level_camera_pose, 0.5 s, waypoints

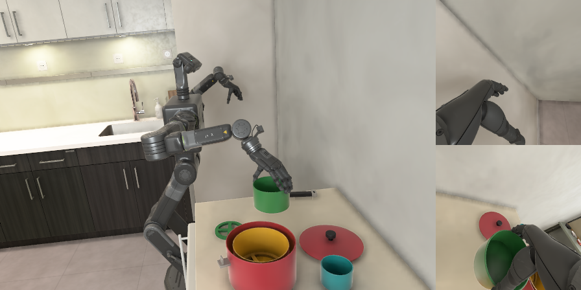R 146 524 1035, 0 100 1, 81 0 -59, 96, tips 15 -20 119, 22 114 120, 4 114 122, -12 113 119, -28 104 102. L 75 449 2173, 1 100 0, -78 0 -62, 96, tips 15 12 123, 21 -106 124, 4 -106 125, -13 -107 122, -28 -104 102. Base. Camera 721, -3 33 94, 100 9 0
R536631509500600501581500441096t500500500i500500500m500500500r500500500l500500500 L519612793501600500422500438096t500500500i500500500m500500500r500500500l500500500 B500500500

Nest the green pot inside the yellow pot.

R527625478500600500581500441096t497523505i499482506m501488502r500495502 L519612793500600500422500438096
